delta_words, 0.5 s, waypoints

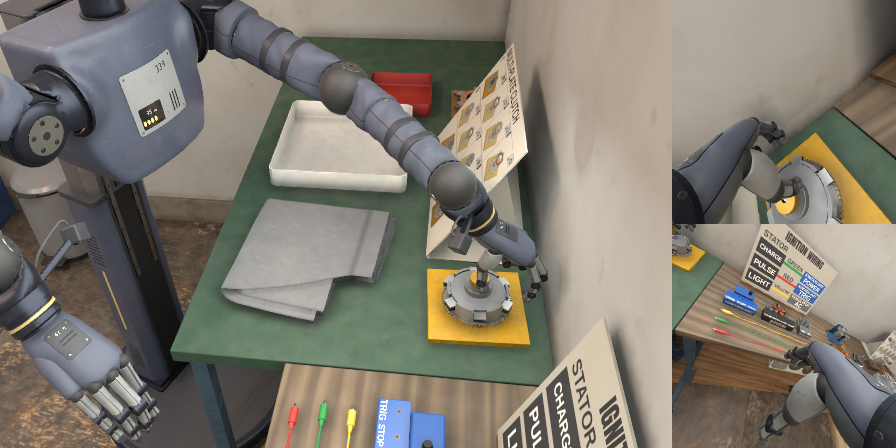R -299 654 441, 0 100 0, 87 0 -49, 96, tips 15 -12 123, 21 106 124, 4 106 125, -13 107 122, -28 104 102. L 257 773 716, 0 100 0, -98 0 21, 53, tips 18 -15 124, 24 -83 125, 6 -83 125, -10 -40 66, -21 -39 60. Camera 1705, -2 65 76, 100 4 0

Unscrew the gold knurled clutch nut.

R right 1 up 1 away 2 tipaway 0 L right 11 down 1 away 8 cw 20 open 4t486504499i500500500m500500500r500500499l500500500
